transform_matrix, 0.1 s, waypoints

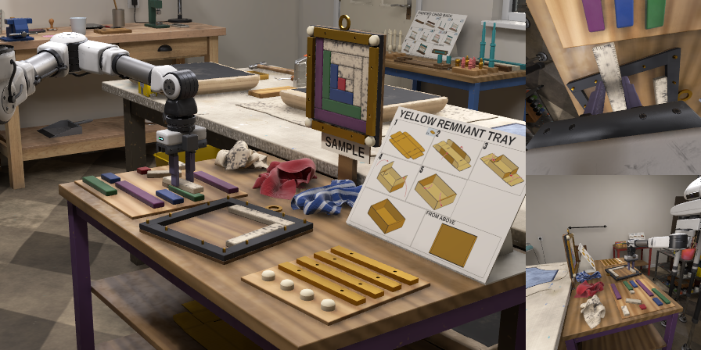R 646 -110 99, 0 0 -100, 99 11 0, 31. Base. Camera -234 -1726 642, 54 79 -28, 83 -57 0
matrix: -0.107 0.994 -0.001 0.646 0.994 0.107 0.000 -0.110 0.000 -0.001 -1.000 0.099; gripper: 0.031
base: 0.000 0.000 0.000

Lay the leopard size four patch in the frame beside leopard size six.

matrix: -0.123 0.992 0.003 0.660 0.992 0.123 -0.007 -0.136 -0.007 0.002 -1.000 0.097; gripper: 0.000
